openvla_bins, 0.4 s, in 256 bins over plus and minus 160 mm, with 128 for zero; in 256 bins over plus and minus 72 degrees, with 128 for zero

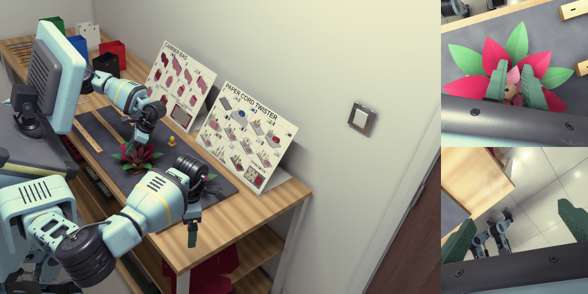R -92 223 1104, -8 79 61, 25 61 -75, 110. L -358 14 1543, -56 70 45, -15 -61 78, 20. Base. Camera 1062, 9 -79 -61

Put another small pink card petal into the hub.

128 128 128 128 128 128 255 127 130 130 128 128 128 45 128 128 128
